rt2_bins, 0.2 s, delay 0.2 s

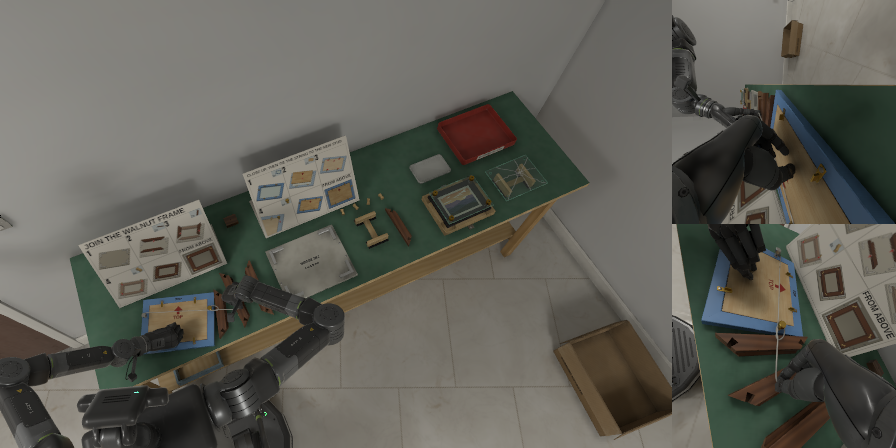R 372 -285 37, -16 -12 -98, 74 65 -20, 0, tips 15 43 125, 17 52 126, 6 45 63, -10 42 56, -22 42 51. L 386 -44 27, 58 -30 -76, 46 89 0, 5, tips 15 -32 124, 15 -62 125, 6 -44 75, -10 -40 66, -21 -39 59. Base. Camera -244 -359 1709, 41 -21 -89, -43 -90 1

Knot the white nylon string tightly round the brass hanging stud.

0 127 127 128 128 128 129 254 128 128 128 128 128 128 128 128 128 128 128 128 128 128 128 128 128 128 128 128 128 230 128 128 128 128 128 128 128 128 128 128 128 128 128 128 128 128 128 128
